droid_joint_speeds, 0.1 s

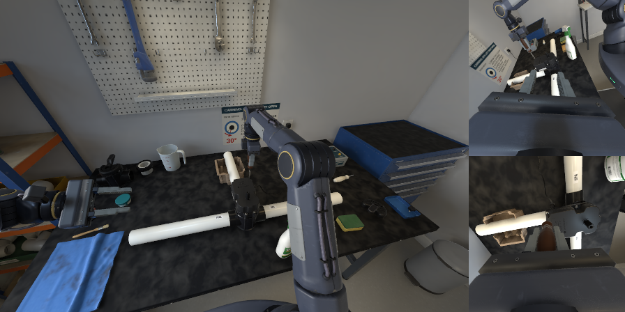R joints -16 43 -20 52 -7 86 -81, 600 -221 280, 2 -1 -100, -99 14 -2, 27. L joints 56 10 35 100 46 87 36, 403 210 374, 14 -94 -30, -88 3 -48, 42. Torso joints 577. Base. Camera 55 -18 745, 78 -18 -60, -23 -97 0

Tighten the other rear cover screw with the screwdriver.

[0.00, 0.00, 0.00, 0.00, 0.00, 0.00, 0.00, 1.00, 0.00, 0.00, 0.00, 0.00, 0.00, 0.00, 0.00, 0.62, 0.000, 0.000, 0.000, 0.00]
